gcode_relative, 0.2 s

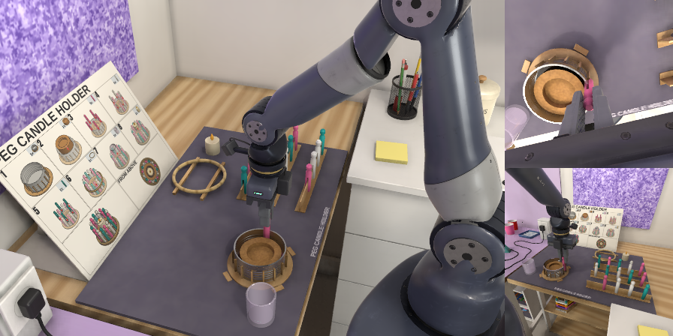R 414 83 894, 0 0 -100, 46 -89 1, 13. Base. Camera -78 623 1567, 56 -57 -60, -72 -70 -1

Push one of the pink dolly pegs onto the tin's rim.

G91 G1 X0.1 Y-0.3 Z-12.9 A0.0 B0.0 C0.0 S9.5
